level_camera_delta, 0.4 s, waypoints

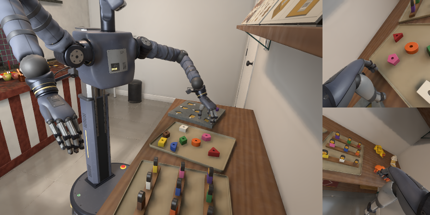R -256 335 526, 0 100 0, 78 0 -62, 96, tips 15 -12 123, 21 106 124, 4 106 125, -13 107 122, -28 104 102. L 292 521 1095, 0 100 0, -70 0 71, 70, tips 15 -4 125, 24 -89 126, 6 -89 126, -10 -40 66, -22 -39 59. Base. Camera 597, 2 39 92, 100 -5 0

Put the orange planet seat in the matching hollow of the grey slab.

R500500500 L430512359500515500501t500500500i500500500m500500500r500500500l500500500 B500500500
